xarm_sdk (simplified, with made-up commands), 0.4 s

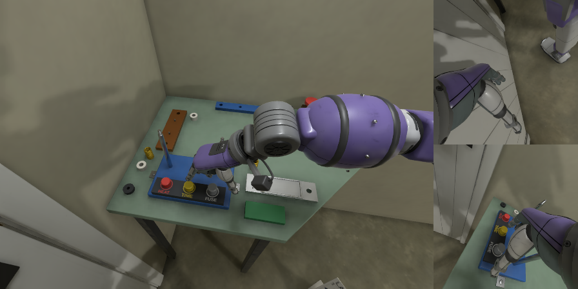R 390 -70 885, -2 2 -100, 54 84 1, 70, tips 15 -11 123, 15 104 124, 6 43 79, -10 40 66. L -34 331 403, -62 17 -76, -78 -7 62, 96, tips 15 12 123, 21 -106 124, 4 -106 125, -13 -107 122. Base. Head -16 50. Camera 161 -21 1307, 62 -17 -77, -27 -96 0
right.set_servo_cartesian([390.1, -69.7, 884.8, 179.6, -1.8, 147.4])
right.set_gripper_position(621)
right.move_thumb(15.0, -11.5, 123.2)
right.move_index(15.2, 104.2, 124.2)
right.move_middle(6.0, 43.1, 78.9)
right.move_ring(-9.8, 40.5, 65.8)
left.set_servo_cartesian([-34.3, 331.0, 403.5, 141.0, 10.3, -93.1])
left.set_gripper_position(850)
left.move_thumb(15.1, 12.0, 123.1)
left.move_index(21.1, -105.7, 124.2)
left.move_middle(4.0, -106.2, 125.3)
left.move_ring(-12.5, -106.9, 121.6)
base.move(0.0, 0.0, 0.0)
head.move(-15.5, 50.0)

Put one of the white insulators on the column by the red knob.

right.set_servo_cartesian([385.9, -56.1, 904.4, 179.6, -3.4, 141.5])
right.set_gripper_position(510)
right.move_thumb(14.9, -1.3, 124.1)
right.move_index(15.0, 93.5, 125.4)
right.move_middle(6.0, 43.0, 75.0)
right.move_ring(-9.8, 40.5, 65.9)
left.set_servo_cartesian([-34.4, 330.8, 403.6, 141.0, 10.3, -93.1])
base.move(0.1, 0.0, 0.0)
